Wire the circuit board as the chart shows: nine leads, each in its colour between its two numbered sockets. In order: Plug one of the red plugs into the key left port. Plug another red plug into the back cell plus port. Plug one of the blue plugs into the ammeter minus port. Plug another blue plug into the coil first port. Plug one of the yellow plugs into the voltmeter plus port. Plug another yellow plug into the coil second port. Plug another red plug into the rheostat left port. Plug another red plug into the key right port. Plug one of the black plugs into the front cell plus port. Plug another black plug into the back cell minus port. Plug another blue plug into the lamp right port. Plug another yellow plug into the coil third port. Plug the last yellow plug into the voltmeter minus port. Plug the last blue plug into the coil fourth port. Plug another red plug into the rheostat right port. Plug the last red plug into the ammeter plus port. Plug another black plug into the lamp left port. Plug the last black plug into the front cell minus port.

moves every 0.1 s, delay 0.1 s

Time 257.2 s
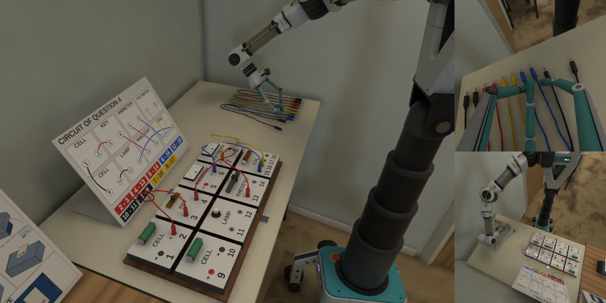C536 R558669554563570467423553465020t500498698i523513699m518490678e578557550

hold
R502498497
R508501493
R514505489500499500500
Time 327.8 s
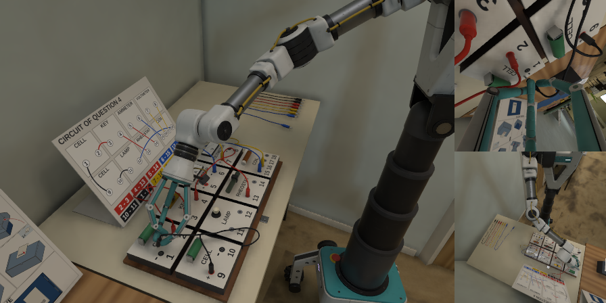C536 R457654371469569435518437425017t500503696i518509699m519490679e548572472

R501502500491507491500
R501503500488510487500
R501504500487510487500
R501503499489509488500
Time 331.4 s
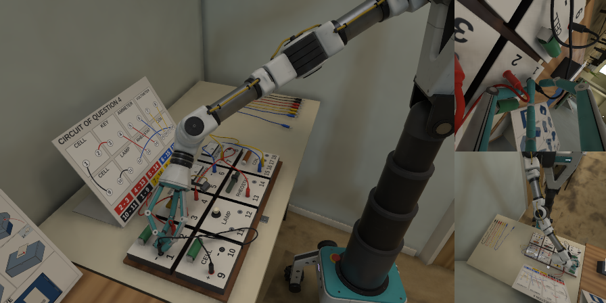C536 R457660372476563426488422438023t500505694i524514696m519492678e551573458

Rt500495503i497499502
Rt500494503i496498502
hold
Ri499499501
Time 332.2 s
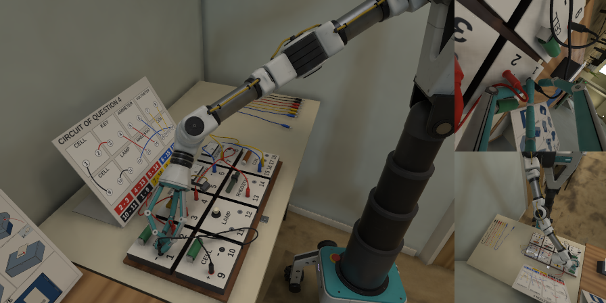C536 R457660372476563426488423438019t500499697i522513699m518490678e551573458

hold
hold
R503498500
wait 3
R503498499
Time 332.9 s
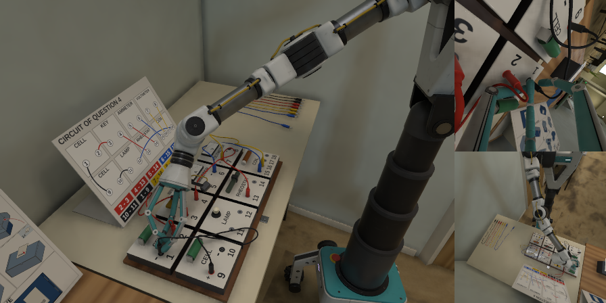C536 R457660372476563426488423438019t500499697i521513699m518490678e551573458

hold
R501495500503499503500
R501492499506497509500e496502524
R501487499509495514500
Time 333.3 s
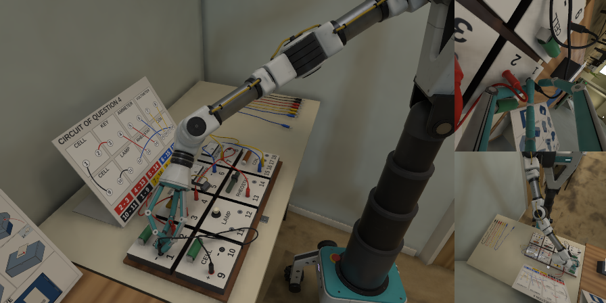C536 R456660372475564428490424436019t500499697i522513699m518490678e550574461

R504484497510493518500
R505484496511493519500
R508488495511493519500i499500500
R507491494509494516500
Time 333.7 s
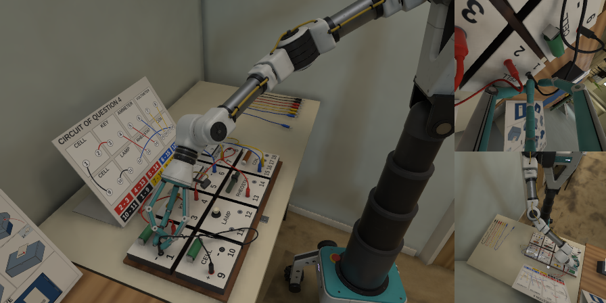C536 R456656372467567434510432427019t500499697i521513699m518490678e549573473

R506495495
R504497497
hold
hold
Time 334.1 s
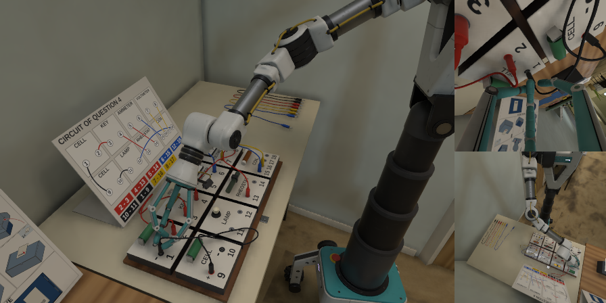C536 R457655371463567436518437424018t500499697i521512699m518490678e549574475

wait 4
R501499498
hold
hold
hold
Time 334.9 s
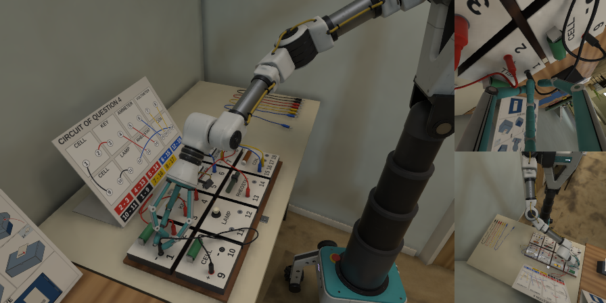C536 R457655371464567435518437425018t500499697i521512699m518490678e549574475

hold
R502500500
R503500501
hold
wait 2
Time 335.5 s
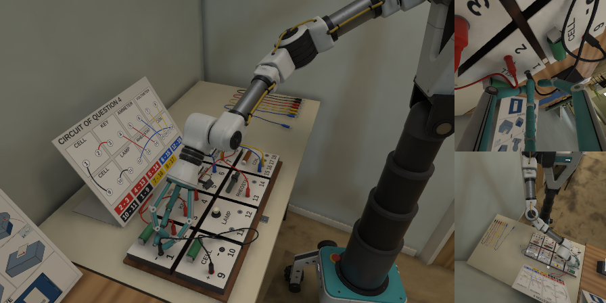C536 R457655371463567435518437424018t500499697i521512699m518490678e549574475

hold
Ri494496501
Ri488493496
Ri488493496
Ri488493496
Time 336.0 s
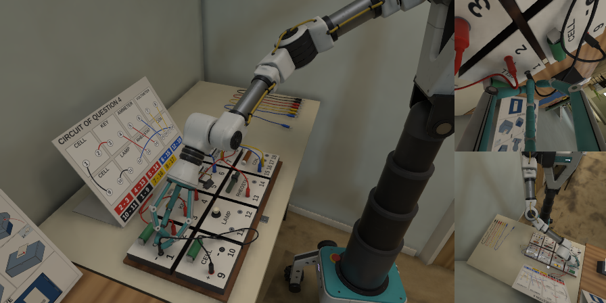C536 R457655371463567435518437424013t500499697i514508698m518490678e549574475

Ri489493495
hold
hold
Rt500502501i489494496
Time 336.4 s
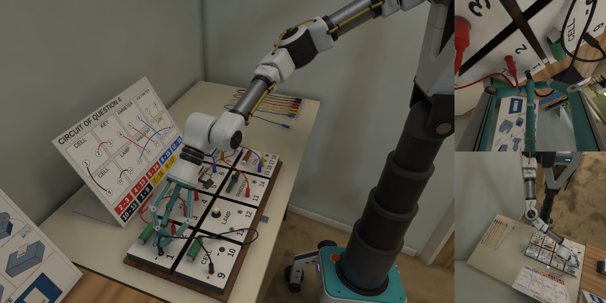C536 R457655371463567435518437424012t500498698i513507697m518490678e549574475

Rt500503501
hold
hold
hold
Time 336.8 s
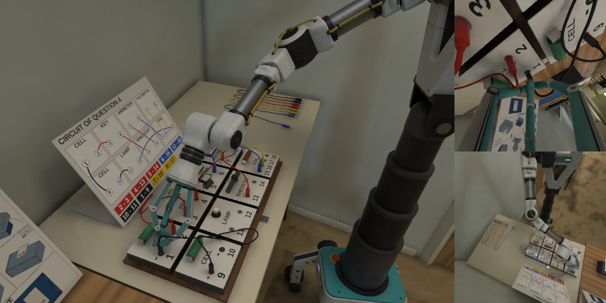C536 R457655371463567435518437424011t500499699i513507698m518490678e549574475

Rt500499498
R501500498t500498497
R501502498t500498496
R501503498
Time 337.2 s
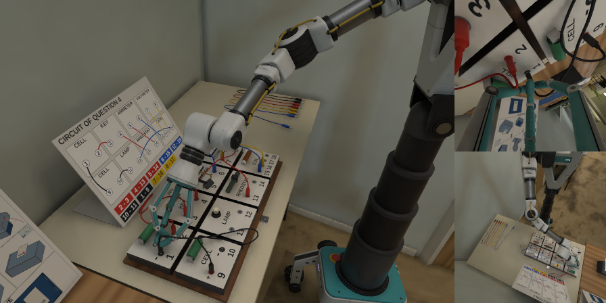C536 R457655371463567435518437425012t500497697i513506697m518490678e549574475

R502504499t500502500
R502505500t500504503
R502506500
R502507500
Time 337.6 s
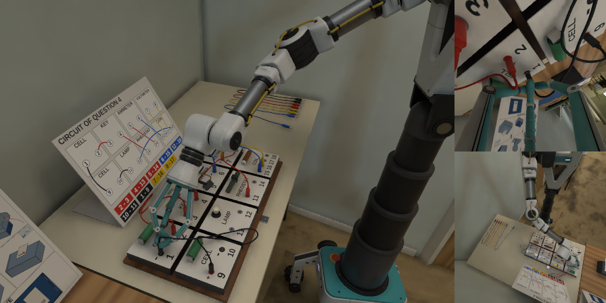C536 R457656371463567435518437425012t500500697i513509698m518490678e549574474

R502508500
R503509500501500500500
R503510500
R503511500
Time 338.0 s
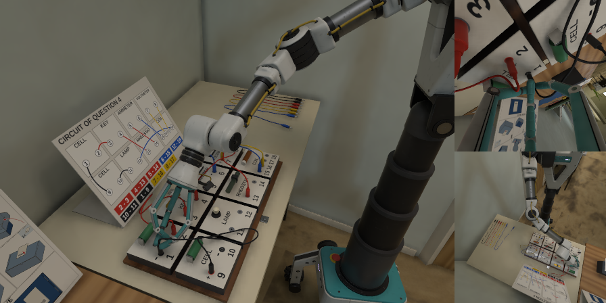C536 R457656371463566435518437425014t500503697i513511698m519490678e549575473

R504512500t500497502i489489495
R504513500t500496502
Rt500497501
R504511500t500496502
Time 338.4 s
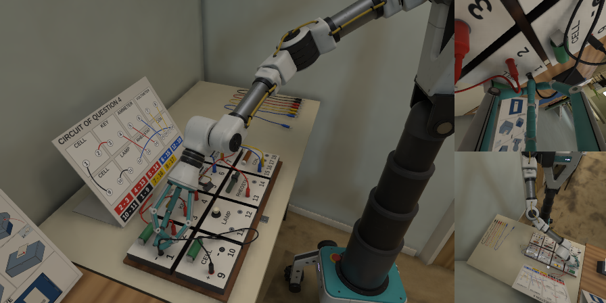C536 R457657371463566435518436425016t500504696i513513698m519491679e550575473

R504508499
R503504498
R503501498
R502498497
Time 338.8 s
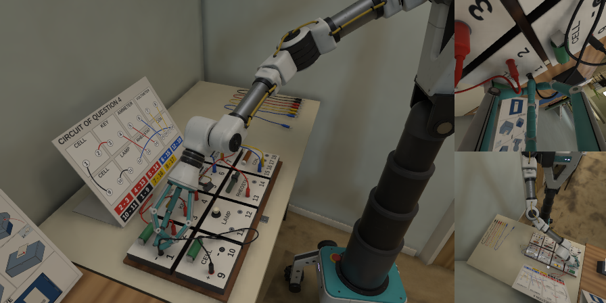C536 R457657371463566435518437425016t500504696i513512698m519491678e549575473

hold
hold
hold
R502501499i488492495
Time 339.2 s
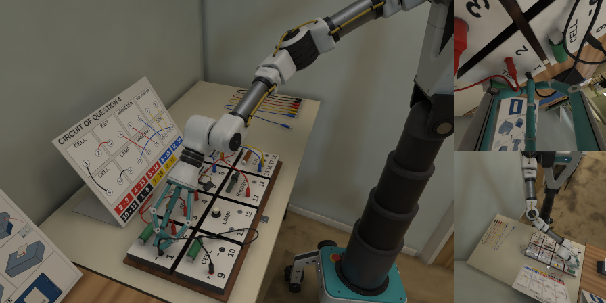C536 R457656371463567435518437424013t500501697i513509698m519490678e549574473

hold
hold
R502501500t500500501
R501502501
R501503501
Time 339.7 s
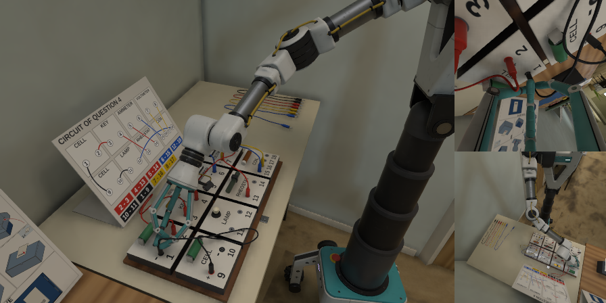C536 R457656371463567436518437424013t500501698i513509698m518490678e549574474

R501505501
R502506500e499498497
R502508500
R502509500
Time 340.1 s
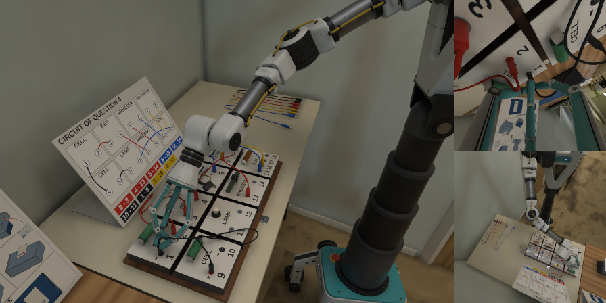C536 R457656371463567435518437425014t500503698i513510698m519490678e549574473

R502510501
R503511501
R503512501t500496502i488489495
R503513500
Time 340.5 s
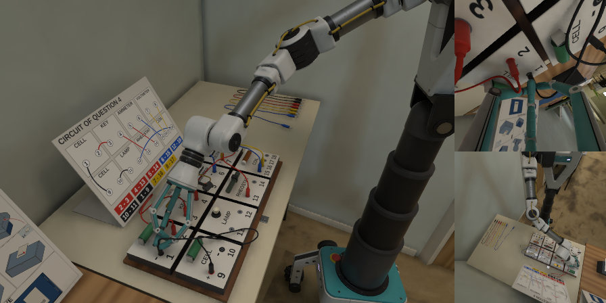C536 R457658371463566435518437425016t500504697i513511698m519491678e549574473

R503512500
hold
R503510499t500496502i488489495
R503507499
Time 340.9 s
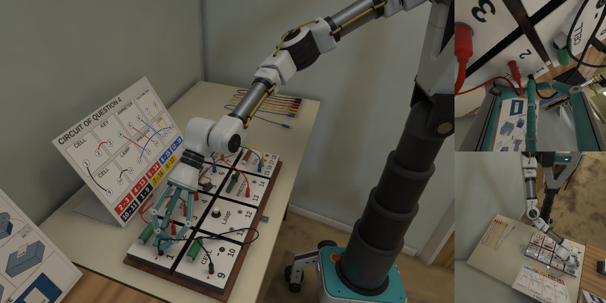C536 R457658372463566435518436425017t500506696i513513698m519491678e549574472

R503502498
R503498498
R503495498
R502495498
